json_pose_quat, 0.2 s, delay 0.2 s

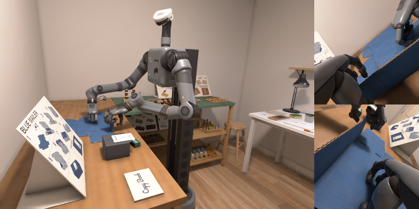R 507 -128 0, 1 -2 -100, 11 99 -2, 25, tips 17 18 107, 26 74 107, 6 44 74, -13 40 66. L 412 68 45, 26 1 -97, -97 1 -26, 28, tips 17 -16 108, 27 -77 109, 6 -44 73, -13 -40 67. Base. Camera 551 1112 452, -37 -89 -25, -93 37 4
{"right": {"position": [0.507, -0.128, 0.000], "rotation": [0.004, 0.053, 0.999, -0.008], "gripper": 0.025, "thumb": [0.017, 0.018, 0.107], "index": [0.026, 0.074, 0.107], "middle": [0.006, 0.044, 0.074], "ring": [-0.013, 0.040, 0.066]}, "left": {"position": [0.412, 0.068, 0.045], "rotation": [0.096, -0.699, 0.703, -0.090], "gripper": 0.028, "thumb": [0.017, -0.016, 0.108], "index": [0.027, -0.077, 0.109], "middle": [0.006, -0.044, 0.073], "ring": [-0.013, -0.040, 0.067]}, "base": [0.000, 0.000, 0.000]}

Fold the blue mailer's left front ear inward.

{"right": {"position": [0.505, -0.127, -0.018], "rotation": [-0.001, 0.053, 0.999, -0.002], "gripper": 0.028, "thumb": [0.017, 0.016, 0.107], "index": [0.026, 0.077, 0.109], "middle": [0.006, 0.044, 0.073], "ring": [-0.013, 0.040, 0.065]}, "left": {"position": [0.433, 0.076, 0.027], "rotation": [0.093, -0.696, 0.706, -0.088], "index": [0.026, -0.077, 0.109], "middle": [0.006, -0.044, 0.075]}}
